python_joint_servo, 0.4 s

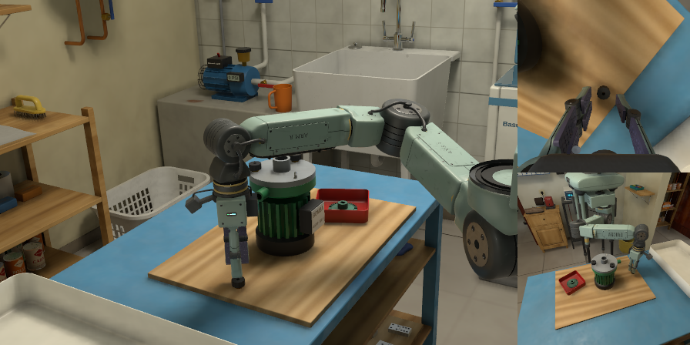R joints 54 101 -82 105 -77 95 25, 708 -5 68, 0 0 -100, -45 89 0, 40. Torso joints 583. Base. Camera 170 943 676, 42 -83 -37, -90 -43 -6
arm.servo_j([0.946, 1.769, -1.432, 1.831, -1.348, 1.654, 0.444])
arm.gripper.move(0.040)
torso.move(0.583)
base.move(0.000, 0.000, 0.000)

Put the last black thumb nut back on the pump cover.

arm.servo_j([0.952, 1.738, -1.464, 1.847, -1.379, 1.623, 0.437])
arm.gripper.move(0.036)
